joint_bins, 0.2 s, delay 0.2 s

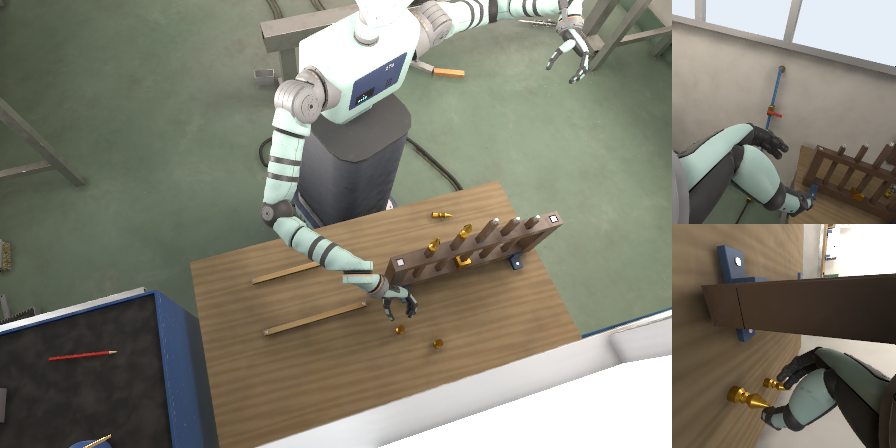R joints 34 46 -16 85 76 -54 -56, 626 -311 81, 64 -23 -73, 34 94 0, 34, tips 12 16 104, 18 63 105, 3 63 105. L joints -3 71 46 114 129 -78 74, 409 387 384, 22 -84 -50, -97 -26 0, 56, tips 13 -5 104, 18 -74 106, 4 -74 105. Torso joints 249. Base. Camera 710 -614 1224, -33 26 -91, 60 80 1

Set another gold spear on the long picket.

129 125 127 122 128 132 121 110 128 128 128 128 128 128 128 128 128 128 128 128 128 128 128 128 178 128 128 128 128 128 128 128 128 128 128 128 128 128
